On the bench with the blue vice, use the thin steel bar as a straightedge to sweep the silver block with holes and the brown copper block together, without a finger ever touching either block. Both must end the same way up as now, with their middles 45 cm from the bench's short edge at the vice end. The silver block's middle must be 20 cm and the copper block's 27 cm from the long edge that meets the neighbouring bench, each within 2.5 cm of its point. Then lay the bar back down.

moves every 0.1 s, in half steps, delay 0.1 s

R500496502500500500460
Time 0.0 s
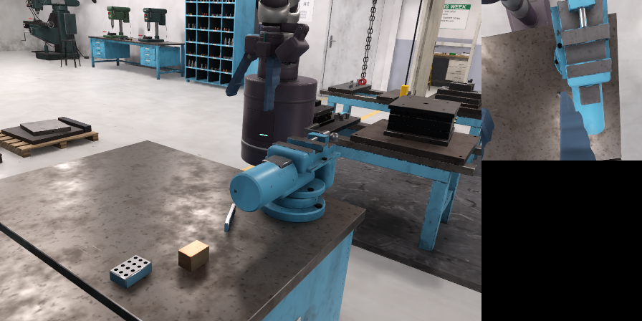C520 R520559525500600501581501441116e519443572

R496500500498496500460
R488502496496492498460
R478504491490486496500
R471508483486480496500
R467516477484476495500
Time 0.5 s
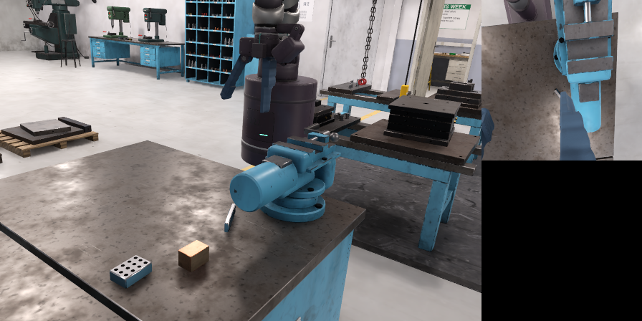C520 R516561523502600496585496448113e516444573

R467522473482474493460
R467526469480474493460
R471532471480474493460
R473540469480474493474
R475548465480474491500
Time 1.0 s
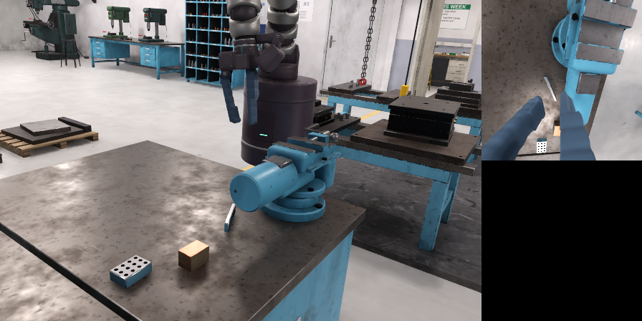C520 R508569515512598482595483472026e500452575

R479556467482478491500
R485564470484482491500
R489558480488488494500
R494544488492494498500
R500522496
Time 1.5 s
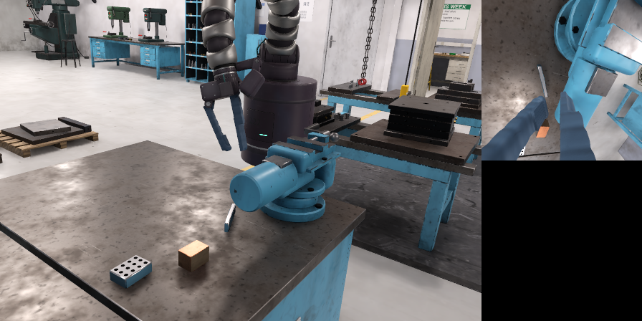C520 R503585507525593473596472492025e487472574

hold
hold
hold
hold
hold
hold
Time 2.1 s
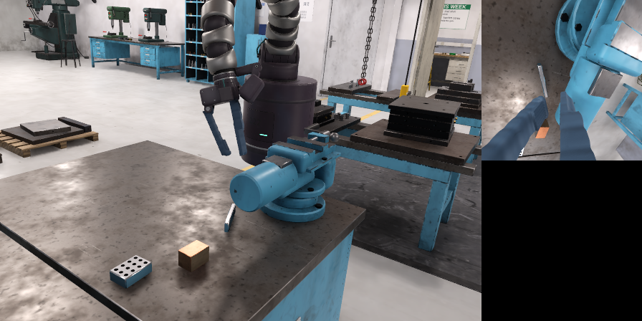C520 R504587507524593472596472492025e486474574

R502494504
hold
hold
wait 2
R500504502
R500518502e500524500
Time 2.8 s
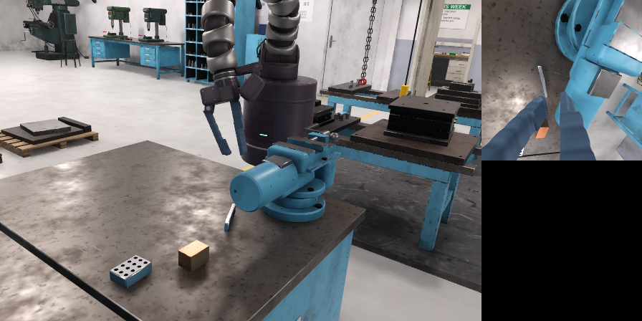C520 R504587507524593472596472492025e486474574

R502534502e500540502
R502544504e500548500
R500550502e500552498
R500550502e500552498
R500544502e500548500
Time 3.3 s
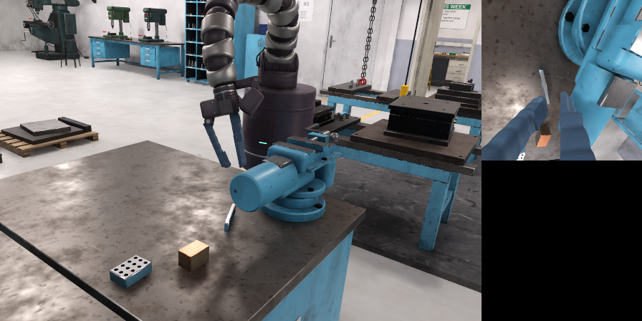C520 R504597507525593472596472492025e486484574

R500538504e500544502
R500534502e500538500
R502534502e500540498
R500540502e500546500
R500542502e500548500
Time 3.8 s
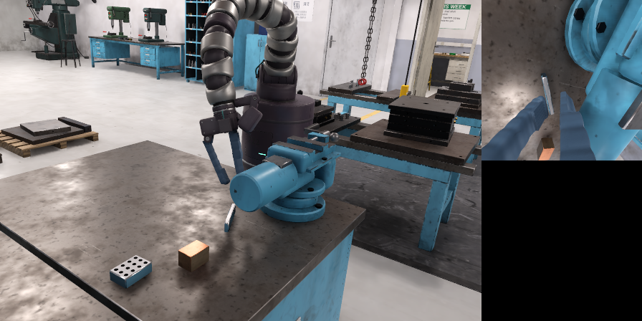C520 R504609507525593472596472492025e486496574

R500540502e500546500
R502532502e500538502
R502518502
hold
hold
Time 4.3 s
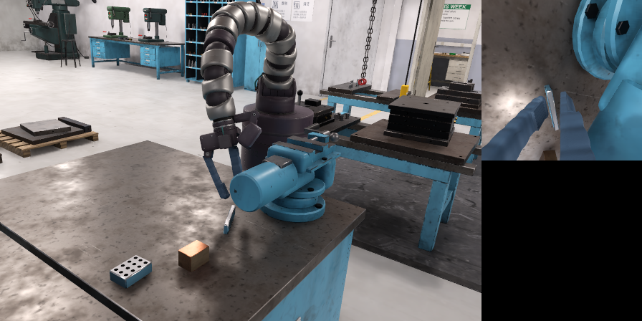C520 R504619507524593472596472492025e486506574

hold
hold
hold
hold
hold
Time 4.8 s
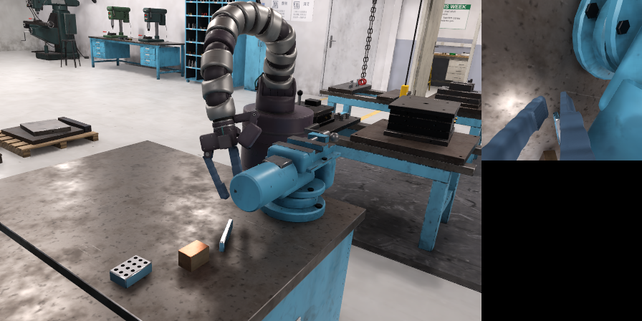C520 R504619507525593472596472492025e486506574

R502506496498502494497
R504516488496506486500
R505528474491510480500e486554494
R503534458489514476500e489560480
R494528444491512480500e505554460
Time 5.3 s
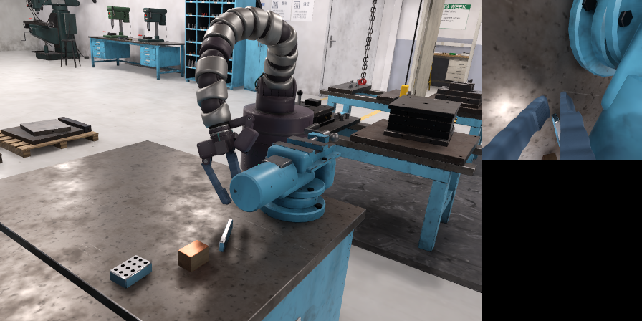C520 R505623504532589468592463489022e484513573

R488516434494508488500e518542443
R492506436e524528439
R492502444e526522447
R493500460
R493500474
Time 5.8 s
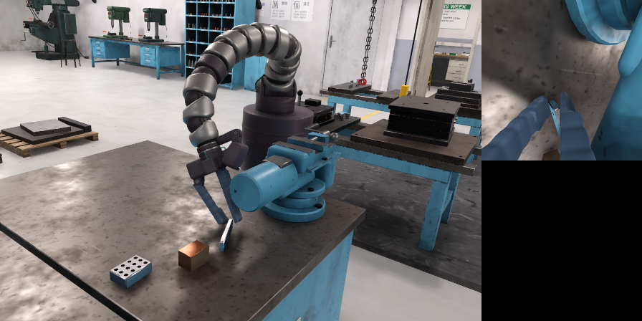C520 R503628488540584463587453486022e489524559

R498500490
hold
R500494502498500500500
hold
hold
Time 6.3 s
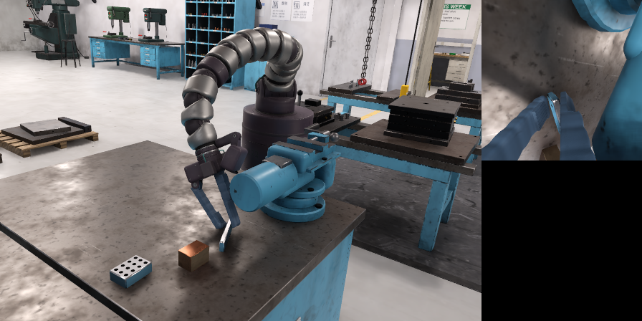C520 R502629484539584463587453486022e490526556

R500498494
R500496488
hold
hold
R500498502
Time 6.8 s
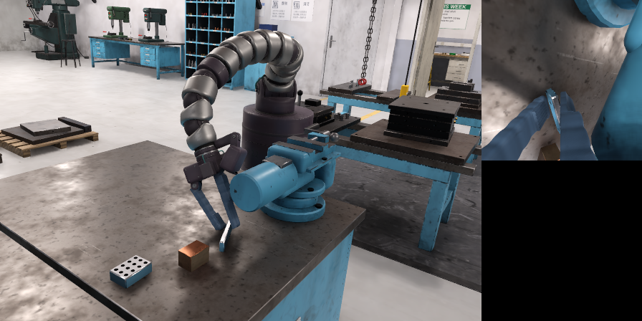C520 R502629482539584463587453486022e491527555

hold
R500496502500500500478
R500496502
hold
hold
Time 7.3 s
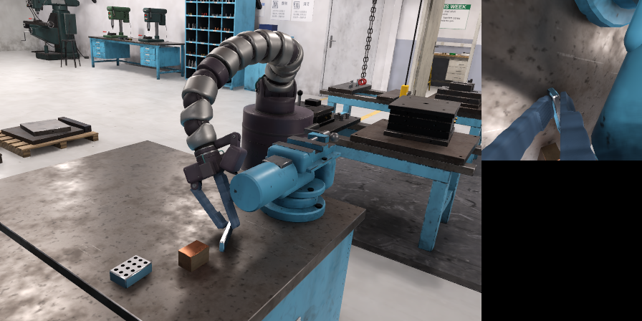C520 R502629482539584463587453486014e491527555

hold
hold
R502500504
R500500514500496500500
R497498526500492502500
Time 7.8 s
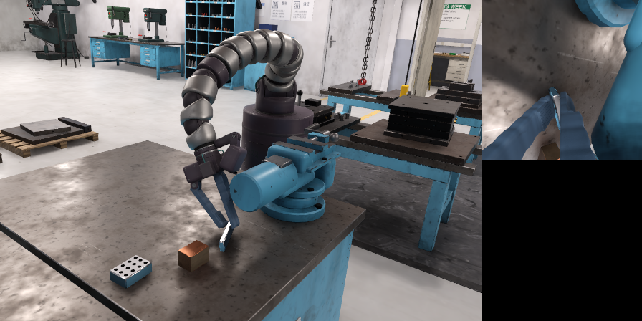C520 R502628482539584463587453486013e491527555

R489500536500486504500
R481500543500482506500
R471500543500480510500
R469500541500478512500
R471502535500480512500
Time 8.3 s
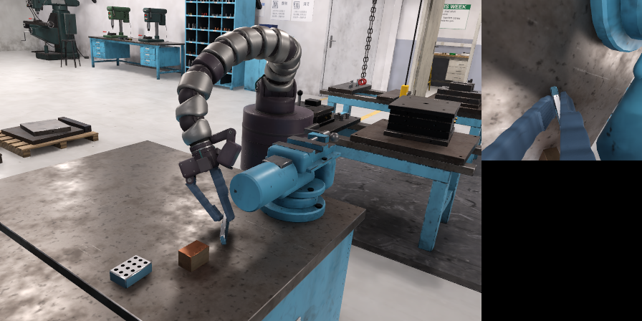C520 R497628491539586468591459500012e487524558

R477502529500484510500
R481500523500488508500
R487500516500490506500
R492500508
hold
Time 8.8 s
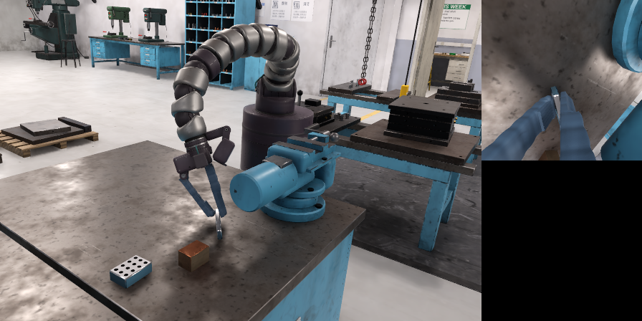C520 R492629497536589473593465511012e485522560

hold
hold
R498502504500500506500
R498502504498500512500
R498502504499500520500
R498500504497500524500
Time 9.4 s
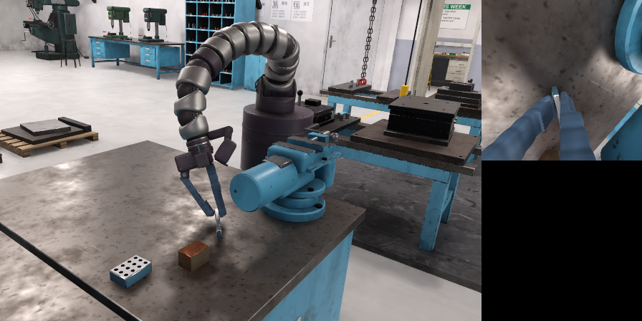C520 R492629497532591473595470511012e486520561

R496500502497500526500
R498498502497500524500
R500496502497500518500
R500496502496498510500
R500494502498498504500
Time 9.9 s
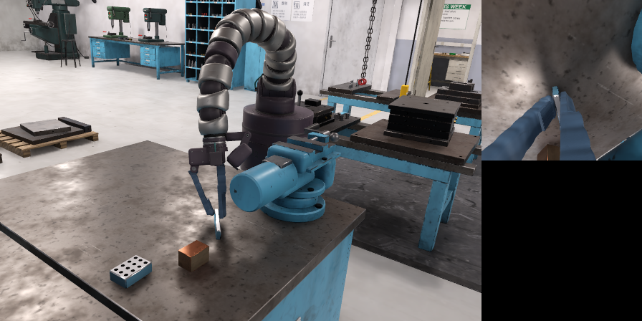C520 R491629497510595470599493512011e491512561

hold
hold
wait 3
R498494502
R498492502
hold
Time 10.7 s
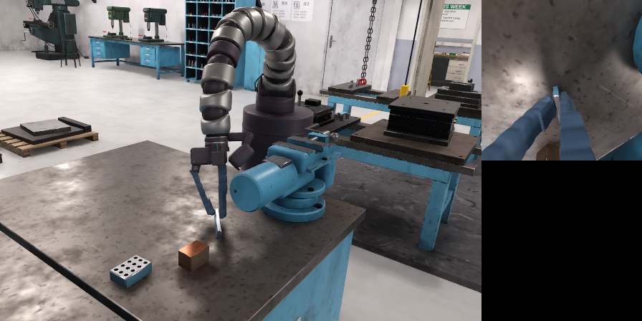C520 R491629497509595470599495512011e491511561

hold
hold
R500494500500502500511
hold
R500496502
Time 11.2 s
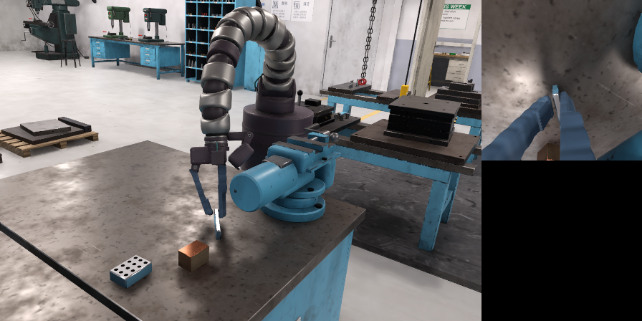C520 R491629496509595470599495512022e491511561

hold
R502500504500498498500
R508504506504498494500e502522500
R508508506508500490500e504528492
R508510508510500490500
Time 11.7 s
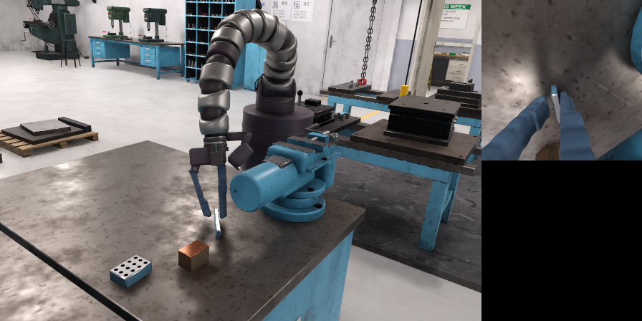C520 R492630497512595472599491512022e491512561

R502504504506500492500
R502500502
hold
hold
R498496502
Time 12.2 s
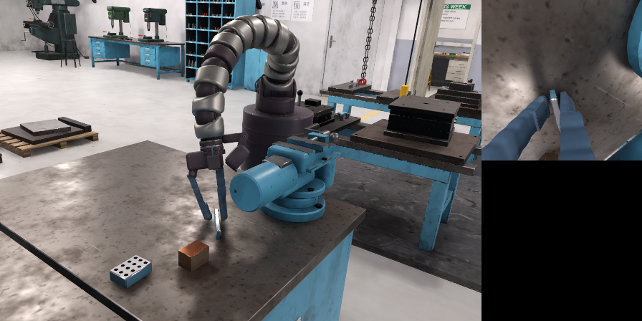C520 R492631497517595475598486512022e492516559

hold
R500496502500500500478
hold
hold
hold
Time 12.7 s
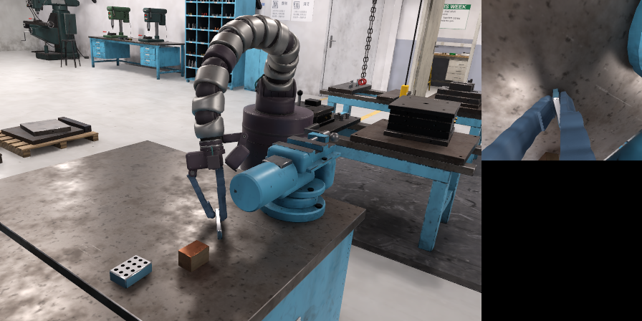C520 R492631497517596475598486512012e492516559

hold
hold
R500490502
R500474502
R496452494500502500500
R489436482502508496500
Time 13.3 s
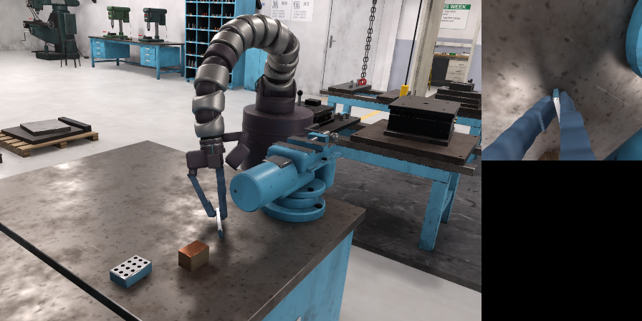C520 R492629497517596476598486512011e492515559

R479434465502518490500
R472440445503526484500e501504458
R476456429503528482500e492522440
R487478420501528478500e484550437
R509490422499528476500e480558449
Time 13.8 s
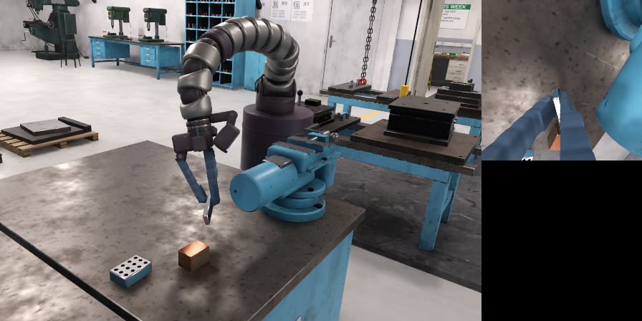C520 R487615485523595477597475494011e492513551

R533492423497530474500e491560460
R552494426495530476500
R556494430495530480500
R550496442495526484500
R535496459496520490500
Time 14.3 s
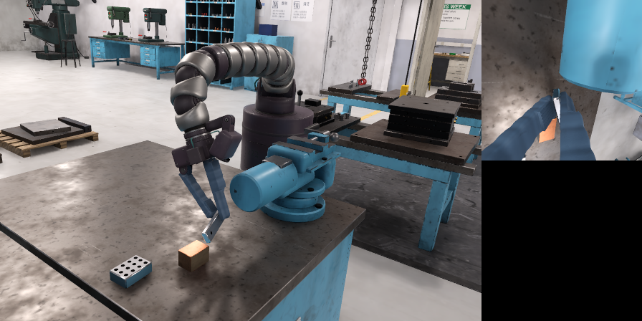C520 R497614464535589470585457469011e493528539

R521494477496512494500
R508494492
hold
hold
hold
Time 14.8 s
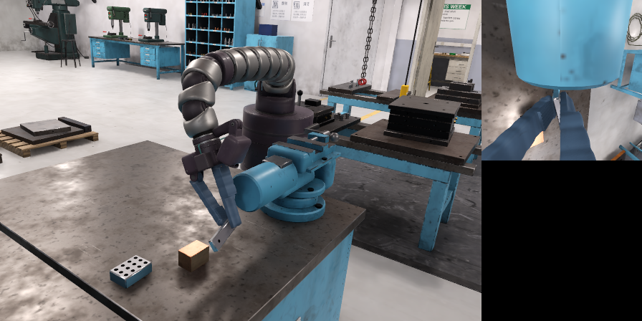C520 R502614457536586465579452462011e495530538

hold
hold
R498496504
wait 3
R500514502
R500534502
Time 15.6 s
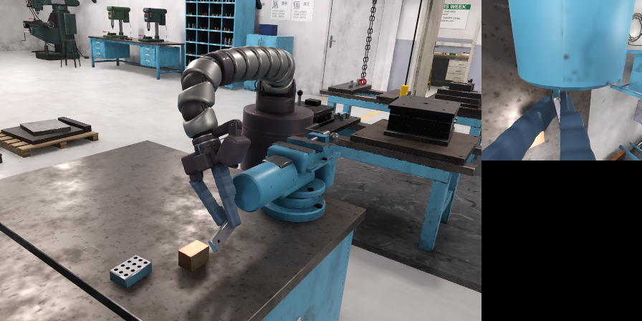C520 R502615458536586465579452462011e495530538

R498550502
R494550504
R486532506
R476512511498502502500
R472498513498504502500
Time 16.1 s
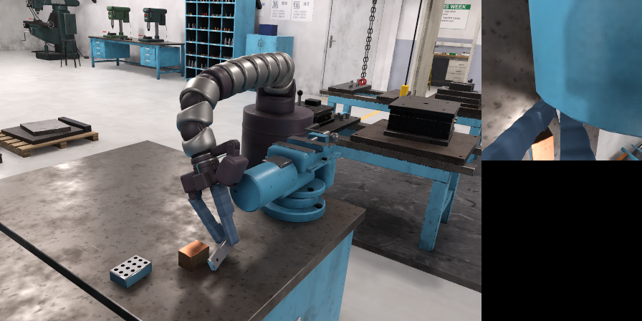C520 R501627458537586466579452462011e494539537

R474494511498506502500
R474494507500514504500
R472496507500524504500
R466498509500530506500
R460496513500534506500
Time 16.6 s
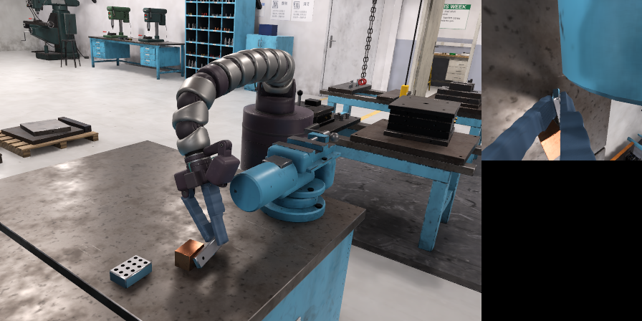C520 R494628459531587462575453454011e493535539

R459494519502536506500
R461498523502536506500
R455496528502538508500e511476516
R455500538504536508500e509478520
R455496544504532508500e499474520
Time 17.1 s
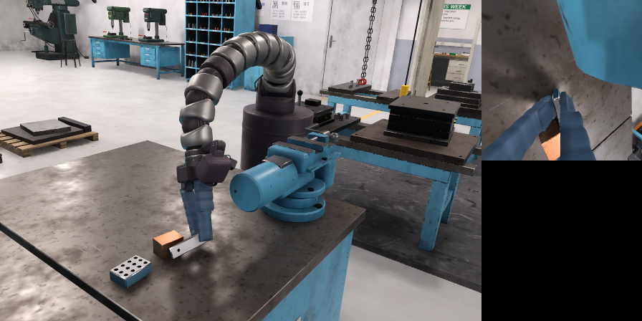C520 R483629464512589456558458431011e494525545

R456496550506528508500e493472520
R456496554504522506500
R464496557506518506500
R464498561506516506500
R468500561506512506500
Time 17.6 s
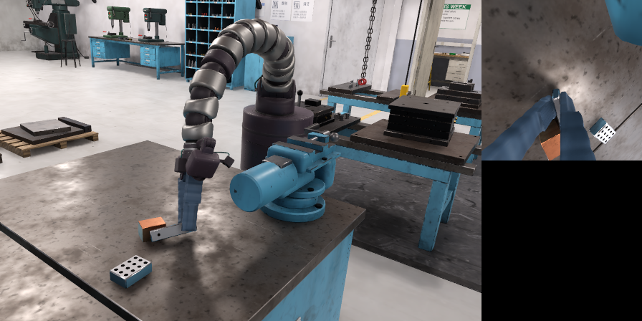C520 R472629477495591459542465416011e492518552

R468498563506510506500
R472496559506506504500
R478500553508504504500
R481498543
R485496533504504502500
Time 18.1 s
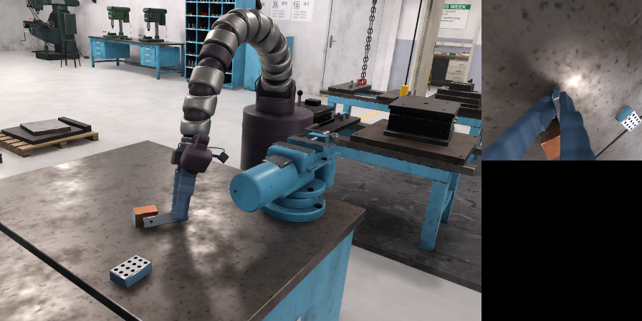C520 R464630492488593464538471412011e487512558

R489494526502504502500
R493494520502502502500
R494494514502502502500
R498484496500498502500
R503472482498496502500
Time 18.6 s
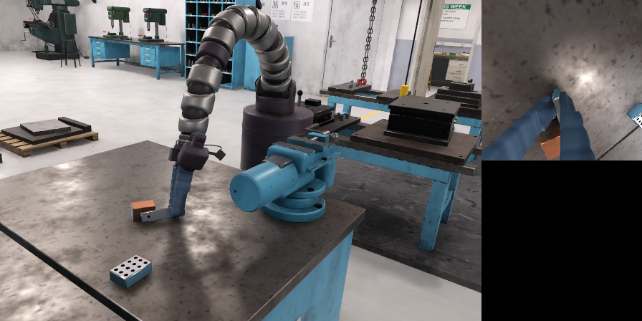C520 R461630498486593467537474411011e486510560

R507458466494492502500
R510450454492488502500
R516448435490484500500
R515450419486484500500
R519462409484482501500
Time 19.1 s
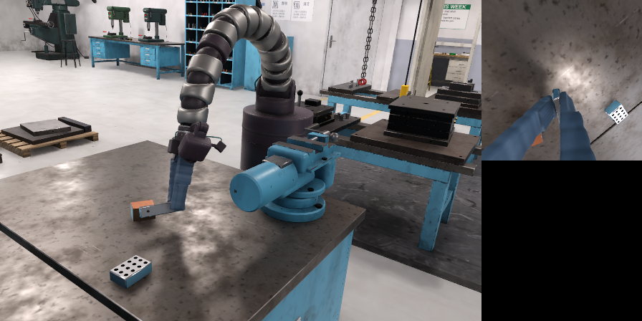C520 R463620487489592462545470416011e487508559

R519472405484482501500
R517482401484482501500
R517488403484482501500
R517492403482482499500
R517498403482482499500
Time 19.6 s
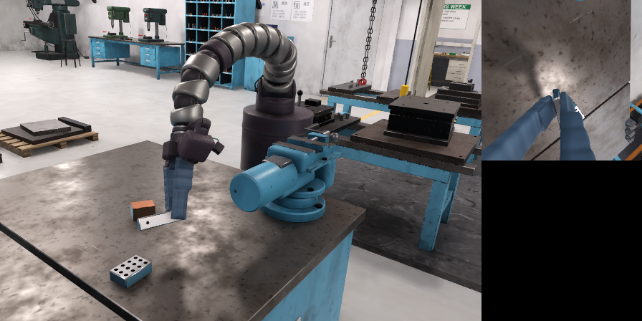C520 R468615461500587450558460429011e493519548

R515510413484484499500e496586454
R514520429486486496500e481586467
R508522454490490496500
R507520474492494498500
R504508488
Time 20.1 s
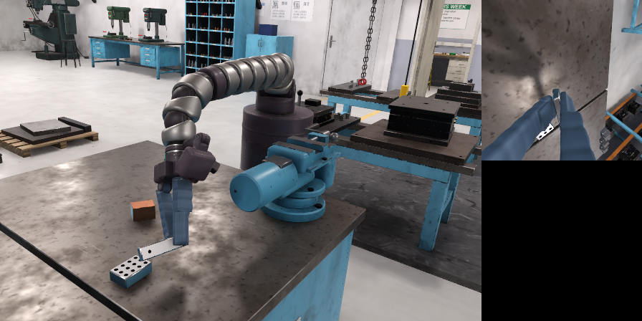C520 R473619440510581443566452443011e491541537

hold
R498494504
R498494504500500500500
hold
R498498504
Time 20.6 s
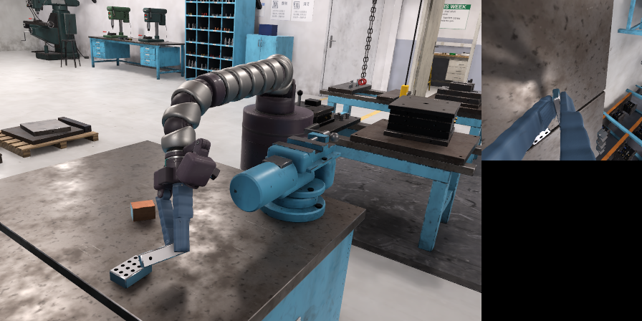C520 R474621438511580441567450445011e491545536

R498514504
R496530504
R490534504498500500500
R482524509
R478512515
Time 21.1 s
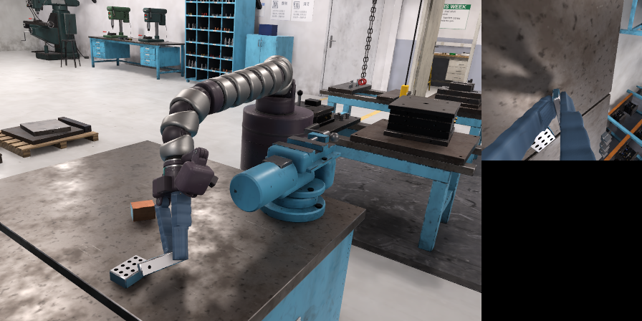C520 R473627438511580441567450445011e490550536

R479498519500502500500
R480492515502510502500
R482496511504520504500
R480500511506530504500
R472498515508536504500
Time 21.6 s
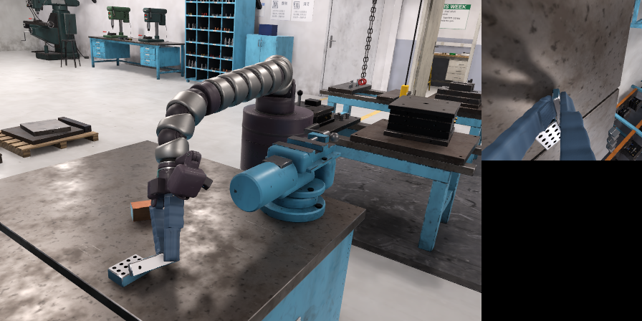C520 R468629440507581441563451440011e489548537

R471494519510536504500
R475496521508534504500
R473498525510534504500
R471496535512534504500
R470496545512532504500
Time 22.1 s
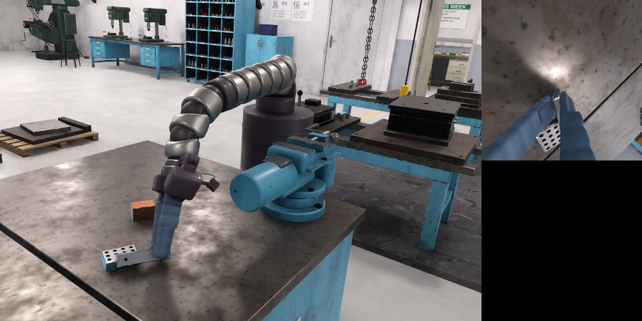C520 R460629445486586451541460418011e498547535

R470498559514530502500
R472496563514526502500
R478500569516520499500
R484500569514514500500
R486500569514510500500
